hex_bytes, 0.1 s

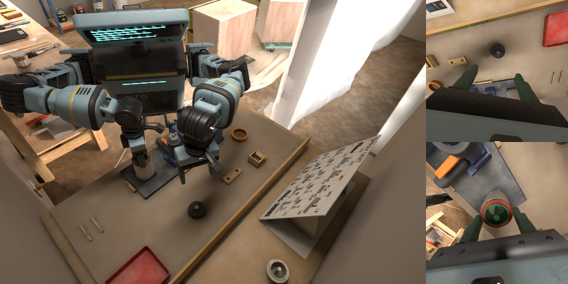R -226 692 547, 0 100 -1, 38 0 -92, 67. L -17 600 413, 1 100 0, -93 1 -38, 79. Base. Camera 835, 4 74 67, 100 -5 0

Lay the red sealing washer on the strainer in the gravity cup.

8008008008008008003E2800800800800800800471800800800
